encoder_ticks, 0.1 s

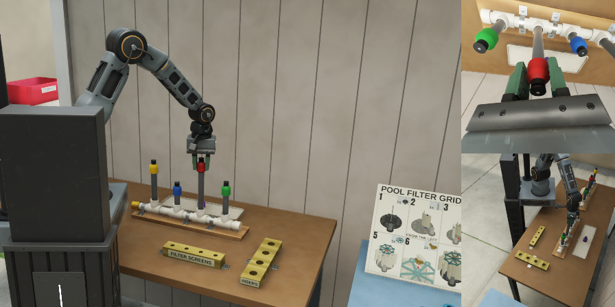R joints 58 22 116 0 42 -54, 271 -343 239, 0 0 -100, 7 100 0, 31. Torso joints 590. Base. Camera -1204 -368 774, 95 -5 -31, -4 -100 3
2712,2295,3367,2045,2530,1432,31,590,0,0,2048

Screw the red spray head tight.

2713,2295,3365,2051,2529,1761,27,590,0,0,2048
